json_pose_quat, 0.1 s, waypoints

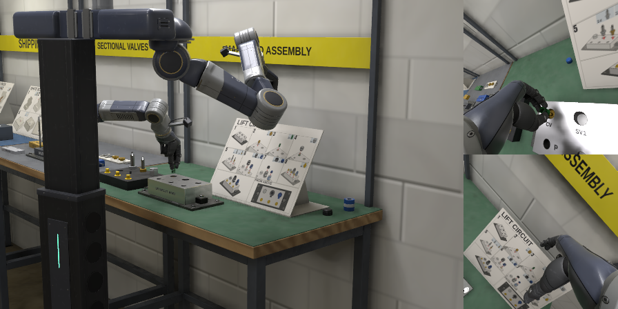R 496 -258 345, 0 0 -100, 100 0 0, 96, tips 15 -12 123, 24 105 124, 6 106 125, -10 40 66, -21 39 60. L 437 68 107, 0 0 -100, -95 -31 0, 6, tips 15 -36 124, 24 -57 125, 6 -56 125, -10 -43 56, -22 -41 51. Base. Camera -1381 -1355 571, 83 53 -18, 54 -84 0
{"right": {"position": [0.496, -0.258, 0.345], "rotation": [0.001, -0.707, -0.707, 0.000], "gripper": 0.096, "thumb": [0.015, -0.012, 0.123], "index": [0.024, 0.105, 0.124], "middle": [0.006, 0.106, 0.125], "ring": [-0.010, 0.040, 0.066], "little": [-0.021, 0.039, 0.060]}, "left": {"position": [0.437, 0.068, 0.107], "rotation": [0.000, 0.810, -0.587, 0.001], "gripper": 0.006, "thumb": [0.015, -0.036, 0.124], "index": [0.024, -0.057, 0.125], "middle": [0.006, -0.056, 0.125], "ring": [-0.010, -0.043, 0.056], "little": [-0.022, -0.041, 0.051]}, "base": [0.000, 0.000, 0.000]}

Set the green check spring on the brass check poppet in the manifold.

{"right": {"position": [0.496, -0.257, 0.345], "index": [0.023, 0.106, 0.124], "little": [-0.022, 0.039, 0.060]}, "left": {"position": [0.436, 0.067, 0.101], "rotation": [0.000, 0.810, -0.586, 0.020], "gripper": 0.000, "thumb": [0.015, -0.046, 0.121], "index": [0.023, -0.052, 0.123], "middle": [0.006, -0.051, 0.123], "little": [-0.021, -0.041, 0.051]}}
